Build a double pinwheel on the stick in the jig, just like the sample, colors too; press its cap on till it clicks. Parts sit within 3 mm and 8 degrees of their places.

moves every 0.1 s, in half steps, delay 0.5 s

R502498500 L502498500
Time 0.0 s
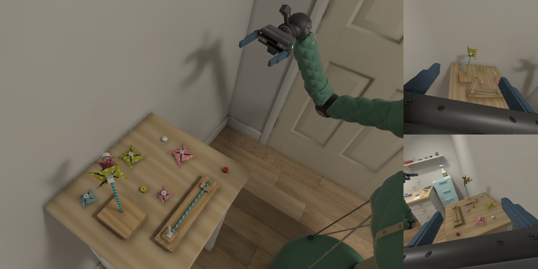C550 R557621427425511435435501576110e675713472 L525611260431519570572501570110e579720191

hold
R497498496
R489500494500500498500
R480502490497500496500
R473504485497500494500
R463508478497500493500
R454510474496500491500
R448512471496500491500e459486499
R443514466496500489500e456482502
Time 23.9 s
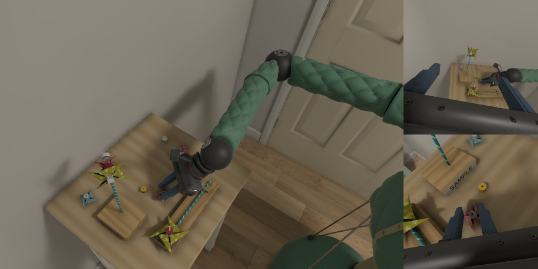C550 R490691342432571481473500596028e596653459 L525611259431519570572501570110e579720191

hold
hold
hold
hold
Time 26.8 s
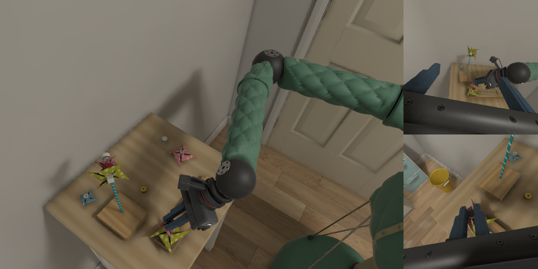C550 R497667310432571480471500596013e578640439 L525611259431519570572501570110e578720191

hold
R504506501
R504516501
R502522502
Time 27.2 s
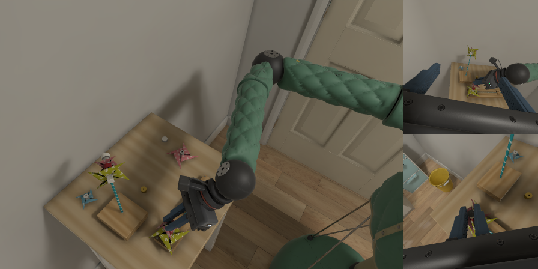C550 R497669310432571480471500596013e578641438 L525611259431519570572501570110e578720191

R502522502
R502516502
R502508502500500500523
hold
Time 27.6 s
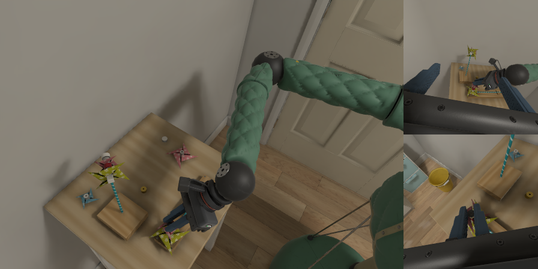C550 R497671310432571480471500596013e578642439 L525611259431519570572501570110e578720191

hold
hold
hold
hold
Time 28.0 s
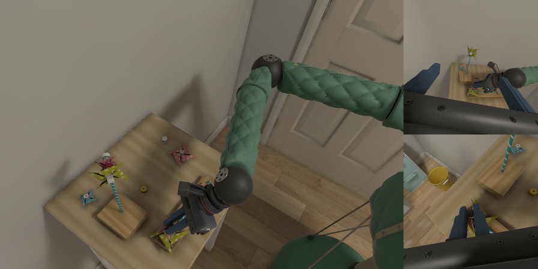C550 R497675310432571480471500596013e579645439 L525611259431519570572501570110e578720191

hold
hold
hold
hold
R509486504
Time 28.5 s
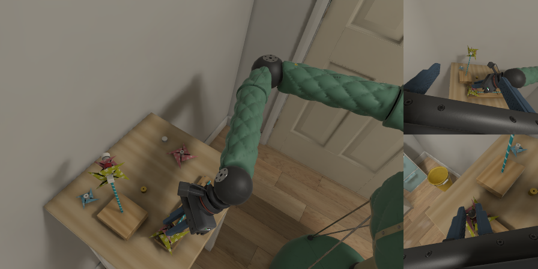C550 R497675310433571480471500596036e579645439 L525611259431519570572501570110e578720191

R514476512500500500506
R517470527
R517474548498504500508e521488537
R512486573498506500500
R505502593500508500509
R497516604500510500500
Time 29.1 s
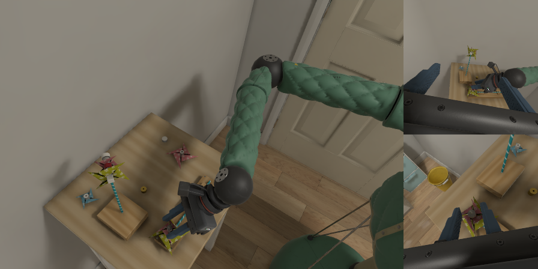C550 R498673311432571480471500596036e579643440 L525611259431519570572501570110e578720191

R493522603500510500503e550516560
R491526603500510500500e549512554
R489528606500512500500e551512554
R488526602500512500500
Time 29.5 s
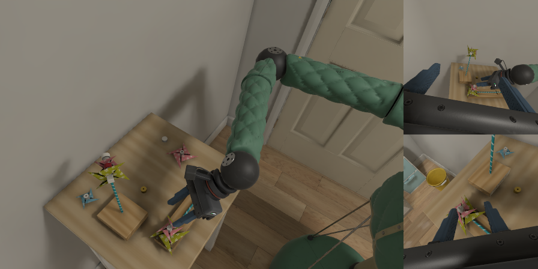C550 R500670325432571482475500597059e587642451 L525611259431519570572501570110e578720191

R487524604500512500500
R487522606500512500500e548514542
R487516604500512502500e548506542
R485510607500510502500e548500540
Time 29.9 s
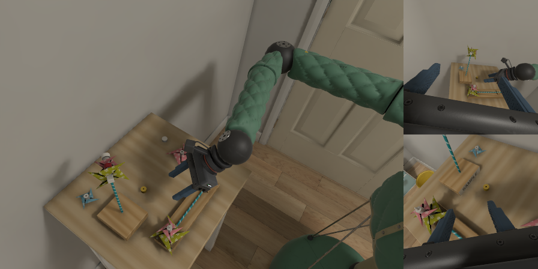C550 R498675345431571486481501598062e598644464 L525611259431519570572501570110e579720191

R485506607500510500500
R484504599500510500500
R484504586500508500500
R484506568
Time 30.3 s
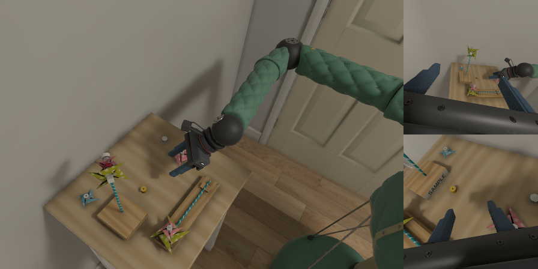C550 R495681369430571493491501600062e609646474 L525611259431519570572501570110e579720191

R488506545500504500500e509500506
R494506523
R498502511
R501500504
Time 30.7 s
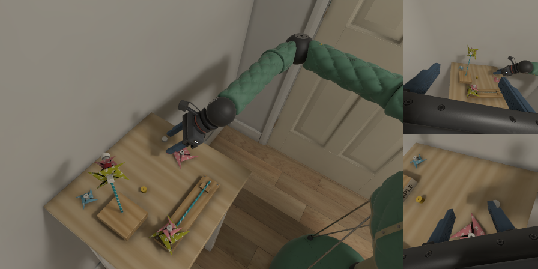C550 R492683388429571498497501600062e619647481 L525611259431519570572501570110e579720191

hold
hold
hold
R498506500500500500491
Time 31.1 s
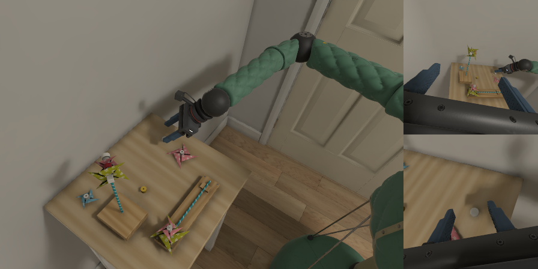C550 R489685397429571499500501600062e621646483 L525611259431519570572501570110e579720191

R494514501500500500474
R492526500
R492530500500500500476
R496526501
R500518502
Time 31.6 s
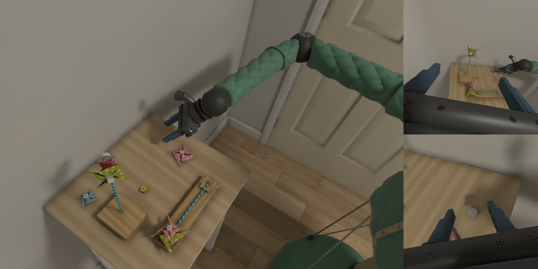C550 R489685397429571499500501600062e621647482 L525611259431519570572501570110e579720191

R502510502
R502504502
hold
R502496500500500502479
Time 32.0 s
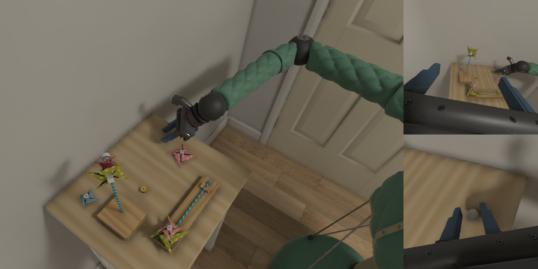C550 R487691397430571499500500600034e620650481 L525611259431519570572501570110e579720191

hold
R504498501500500500500
hold
R502498502
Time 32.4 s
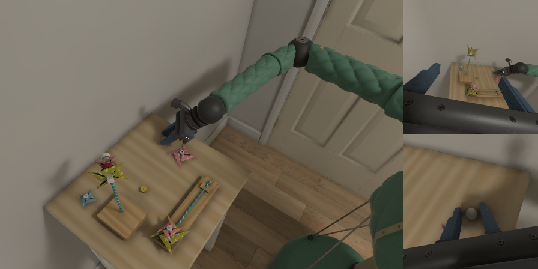C550 R487694397430571499500500600034e620651481 L525611259431519570572501570110e579720191

hold
hold
R502498502500500500490
hold
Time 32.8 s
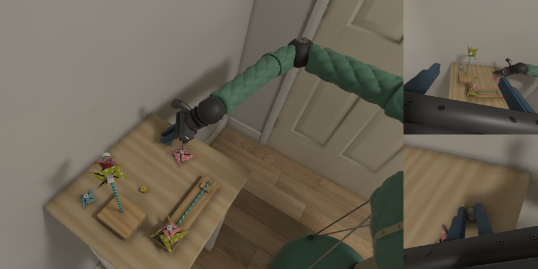C550 R487693397429571500500500600019e621651481 L525611259431519570572501570110e579720191

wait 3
R504488489
R505478475e482492489
R508466446500496500500e468488480
R512462421500494500500e456490470
R515464404500492500500e448496461
R515464395500490500500e445494457
R515464393500490500500e442494452
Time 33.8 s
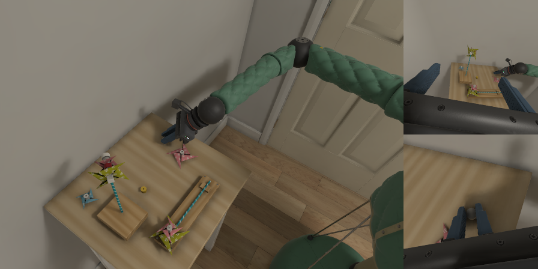C550 R487692395429571500500500600019e619650480 L525611259431519570572501570110e579720191

R516466391500490500500e442492450
R516466391500488500500e444492449
R517462393498488500500e445492447
R517460395498488500500e444490441
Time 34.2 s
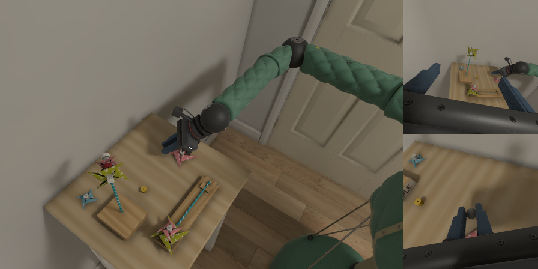C550 R490683372430571495493500600019e610648474 L525611259431519570572501570110e579720191

R519460393498488500500e444488437
R521462392500490502500e445490437
R519464393500490502500e444488429
R517468395500490500500e448492430
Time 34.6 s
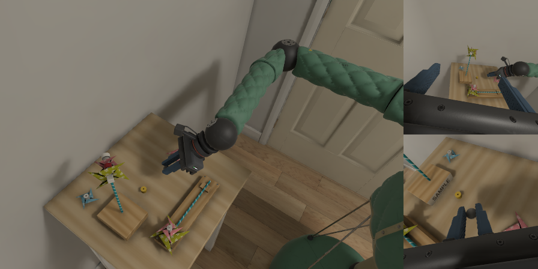C550 R493676349430571489485500599019e598645464 L525611259431519570572501570110e579720191

R515476406500492500500e452494430
R512490424498494500500e465502445
R507502448498496500500
R501504473
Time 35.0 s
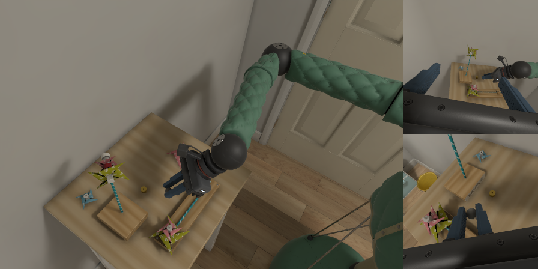C550 R495670328431570484478500598019e586641451 L525611259431519570572501570110e579720191

R502504487
hold
hold
R502498502
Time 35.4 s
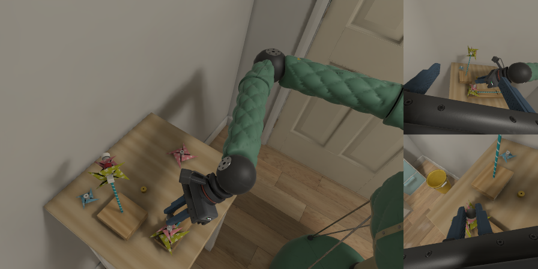C550 R497668312432571481474501596019e579640440 L525611259431519570572501570110e579720191

hold
hold
hold
hold
R504500501
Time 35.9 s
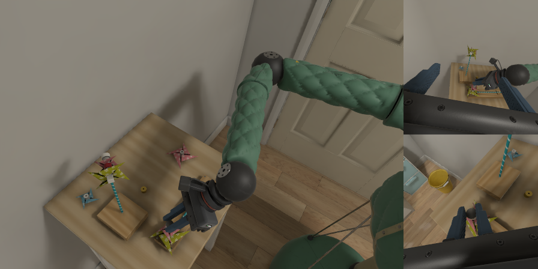C550 R497669310432570481473501596019e578641438 L525611259431519570572501570110e579720191

R504504501
R502506500
R502504500
hold
R502496502
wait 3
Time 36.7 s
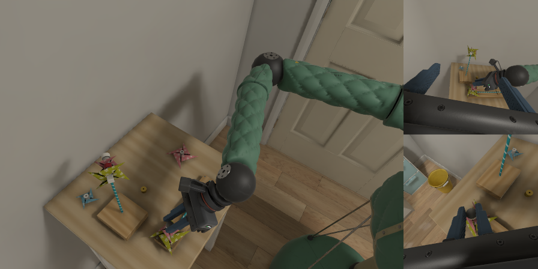C550 R497671310432571481473501596019e578642438 L525611259431519570572501570110e579720191

R502500502
R502502502500500500517
R502502502
hold
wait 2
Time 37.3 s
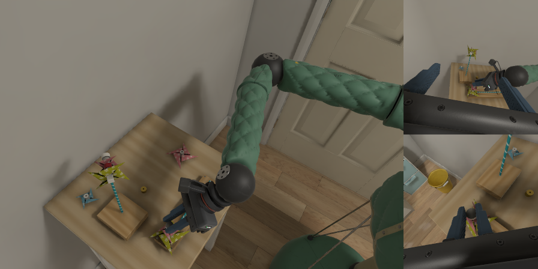C550 R497671310432571481473501596019e578643438 L525611259431519570572501570110e579720191

hold
R502486502506500487500
R504476501509500472500
R504474499510500466500
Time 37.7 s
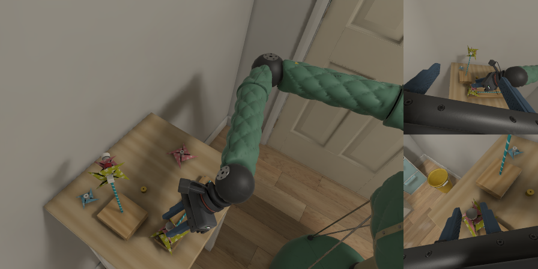C550 R497672310432571481473501596036e578643438 L525611259431519570572501570110e579720191

R506480501510500466464
R507490503510500466500
R507496503510500468500
R507498503510500468500
R509498502510500466500
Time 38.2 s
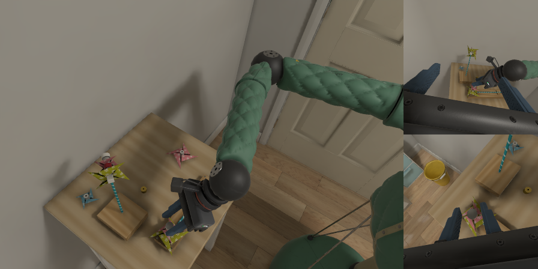C550 R497668310447584485473500596036e575637435 L525611259431519570572501570110e579720191

R507500503510500466500
R506500501510500466500
R504504501510500468500
R504506501508500468500
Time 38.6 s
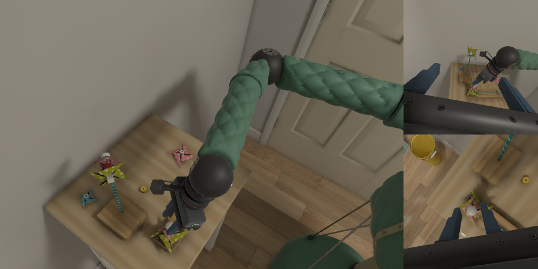C550 R498668310469595492473500596030e572632428 L525611259431519570572501570110e579720191

R505506503506500479500
hold
R502498502
hold
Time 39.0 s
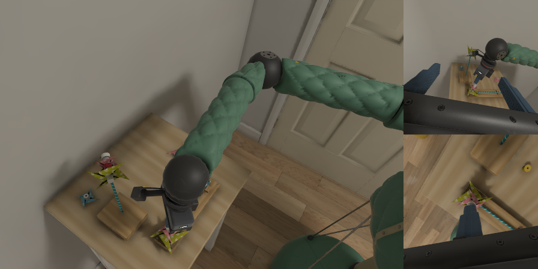C550 R499669310491600497473500596000e568630419 L525611259431519570572501570110e579720191

hold
hold
R502500502
R502504502
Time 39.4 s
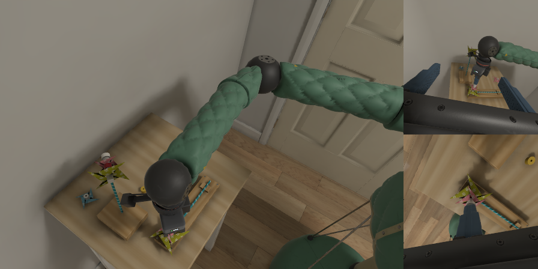C550 R499670311501600500473500596000e567630416 L525611259431519570572501570110e579719191

R502506502
R502506502
R504508501
R504510501
R502514502
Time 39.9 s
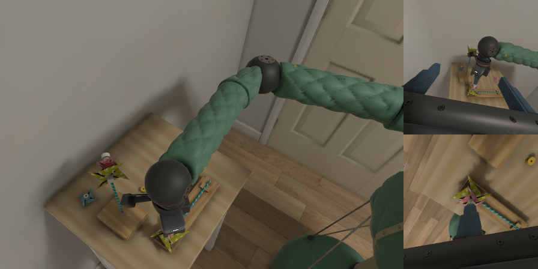C550 R499671311500600500473500596000e567630416 L525611259431519570572501570110e579720191

R502518502
R502522502
R502524502
hold
